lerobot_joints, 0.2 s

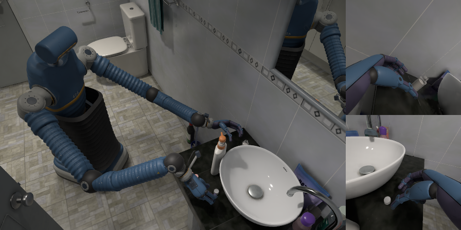R joints 74 22 -25 73 17 -77 74, 1080 -309 816, 43 38 -82, 67 -74 0, 42, tips 15 13 144, 23 70 142, 7 70 142, -9 32 71. L joints 68 13 -40 70 -19 -37 143, 1129 59 799, 79 -61 -8, -61 -79 0, 62, tips 15 -2 143, 23 -79 142, 6 -80 142, -10 -81 137. Torso joints 157. Camera 1136 -853 1867, -27 64 -72, 94 35 -3
{"right_j1.pos": 73.8, "right_j2.pos": 22.2, "right_j3.pos": -24.8, "right_j4.pos": 72.9, "right_j5.pos": 17.2, "right_j6.pos": -77.0, "right_j7.pos": 73.8, "right_grip.pos": 36, "right_thumb_x.pos": 14.9, "right_thumb_y.pos": 13.1, "right_thumb_z.pos": 144.5, "right_index_x.pos": 23.5, "right_index_y.pos": 69.6, "right_index_z.pos": 141.7, "right_middle_x.pos": 6.5, "right_middle_y.pos": 70.0, "right_middle_z.pos": 142.0, "right_ring_x.pos": -8.7, "right_ring_y.pos": 31.6, "right_ring_z.pos": 70.7, "left_j1.pos": 67.6, "left_j2.pos": 13.0, "left_j3.pos": -40.0, "left_j4.pos": 70.1, "left_j5.pos": -19.3, "left_j6.pos": -37.4, "left_j7.pos": 142.7, "left_grip.pos": 53, "left_thumb_x.pos": 14.9, "left_thumb_y.pos": -2.5, "left_thumb_z.pos": 143.4, "left_index_x.pos": 23.1, "left_index_y.pos": -79.4, "left_index_z.pos": 142.1, "left_middle_x.pos": 5.8, "left_middle_y.pos": -79.6, "left_middle_z.pos": 141.9, "left_ring_x.pos": -10.4, "left_ring_y.pos": -80.9, "left_ring_z.pos": 137.4, "t1.pos": 156.9}

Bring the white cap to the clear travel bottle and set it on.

{"right_j1.pos": 73.7, "right_j2.pos": 22.1, "right_j3.pos": -24.9, "right_j4.pos": 72.5, "right_j5.pos": 16.9, "right_j6.pos": -76.5, "right_j7.pos": 74.0, "right_grip.pos": 36, "right_thumb_x.pos": 14.9, "right_thumb_y.pos": 13.2, "right_thumb_z.pos": 144.3, "right_index_x.pos": 23.5, "right_index_y.pos": 69.7, "right_index_z.pos": 141.7, "right_middle_x.pos": 6.6, "right_middle_y.pos": 70.3, "right_middle_z.pos": 142.0, "right_ring_x.pos": -8.7, "right_ring_y.pos": 31.5, "right_ring_z.pos": 71.1, "left_j1.pos": 67.6, "left_j2.pos": 12.9, "left_j3.pos": -39.9, "left_j4.pos": 70.1, "left_j5.pos": -19.3, "left_j6.pos": -37.5, "left_j7.pos": 142.6, "left_grip.pos": 54, "left_thumb_x.pos": 15.0, "left_thumb_y.pos": -1.6, "left_thumb_z.pos": 143.3, "left_index_x.pos": 23.1, "left_index_y.pos": -79.6, "left_index_z.pos": 142.5, "left_middle_x.pos": 5.5, "left_middle_y.pos": -79.8, "left_middle_z.pos": 141.8, "left_ring_x.pos": -10.4, "left_ring_y.pos": -80.7, "left_ring_z.pos": 137.4, "t1.pos": 157.1}
